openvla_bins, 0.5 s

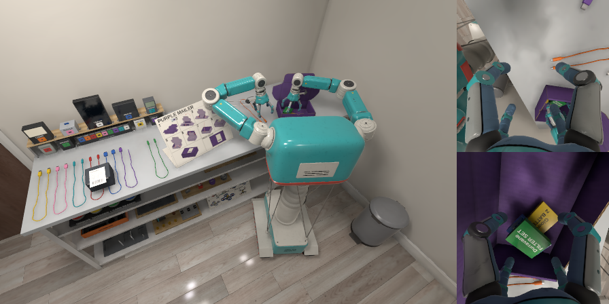R 445 -316 1532, 1 68 73, -49 64 -59, 103, tips 0 -58 123, 58 0 123, 0 58 123, -58 0 123. L 222 -261 1349, 24 63 74, -82 -26 50, 94, tips 0 54 123, 53 0 123, 0 -54 123, -54 0 123. Base. Camera 973, 0 -69 -73

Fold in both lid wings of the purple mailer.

129 125 125 128 128 128 204 128 131 128 125 128 128 128 125 128 132 128 128 130 124 130 128 130 128 186 128 124 128 125 128 128 128 131 128 132 128 128 128 128 128
